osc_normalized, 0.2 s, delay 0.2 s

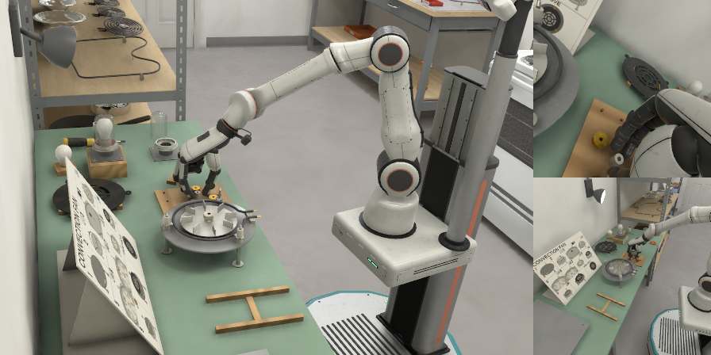R 559 -272 35, 0 2 -100, 95 -31 -1, 21, tips 21 45 176, 33 88 178, 9 87 178, -14 57 94, -30 56 85. Base. Camera 1146 1112 919, -44 -76 -48, -88 47 8

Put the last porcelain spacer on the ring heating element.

[0.000, 0.000, 0.000, 0.000, 0.000, 0.000, 0.85, 0.000, 0.012, 0.003, 0.000, -0.019, 0.000, 0.000, -0.019, 0.000, 0.000, 0.000, 0.000, 0.000, 0.000, 0.000, 0.000, 0.000, 0.000]
